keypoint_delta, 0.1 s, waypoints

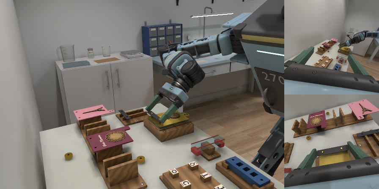R 29 371 795, -71 62 -34, -43 0 90, 99. L 322 166 394, -79 13 59, 61 17 77, 110. Base. Camera 451, -2 35 94, 100 6 0

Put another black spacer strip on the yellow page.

R502504499495500511505500493 B500500500
